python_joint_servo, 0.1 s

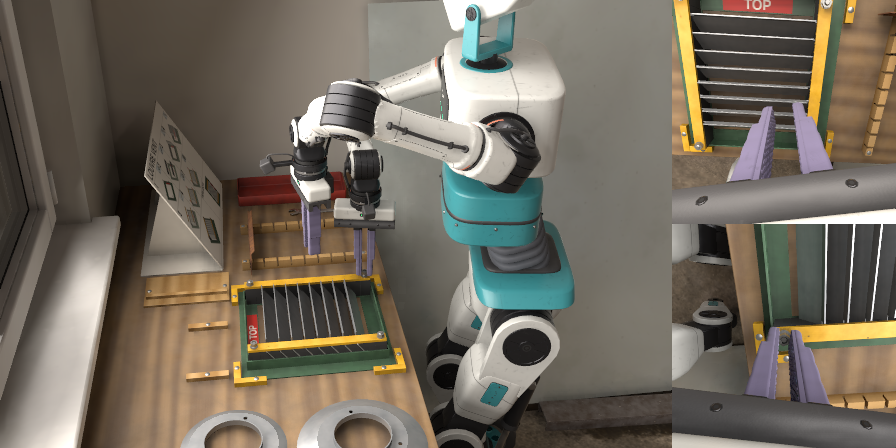R joints 66 12 -94 111 65 -90 -169, 300 13 71, 0 0 -100, 100 -3 0, 12. L joints 118 20 -127 108 -70 59 95, 408 88 179, 0 0 -100, 37 -93 0, 22. Torso joints 376. Base. Camera 267 1573 1135, 5 -85 -52, -100 -6 -1
right.servo_j([1.157, 0.211, -1.634, 1.934, 1.141, -1.576, -2.944])
right.gripper.move(0.012)
left.servo_j([2.056, 0.347, -2.218, 1.887, -1.220, 1.024, 1.663])
left.gripper.move(0.022)
torso.move(0.376)
base.move(0.000, 0.000, 0.000)

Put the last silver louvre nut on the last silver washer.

right.servo_j([1.152, 0.212, -1.630, 1.934, 1.138, -1.580, -2.911])
right.gripper.move(0.000)
left.servo_j([2.056, 0.348, -2.219, 1.884, -1.218, 1.024, 1.668])
left.gripper.move(0.019)
